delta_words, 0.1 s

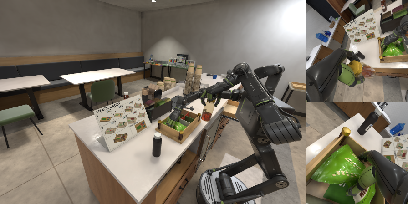R 208 640 891, -1 100 0, -64 0 -77, 96, tips 15 -15 121, 21 109 122, 4 109 124, -12 110 120, -28 107 100. L 337 306 655, -1 100 -1, 98 0 -20, 45, tips 15 -15 124, 24 -75 125, 6 -75 125, -10 -43 56, -22 -42 51. Base. Camera 888, 2 43 90, 100 -4 0

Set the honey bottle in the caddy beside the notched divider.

R up 1 away 1t500499500i500499500m500500500r500501500l500500500 L right 0 close 15t502469492i498516496m500514495r500500501l501501501 B500500500
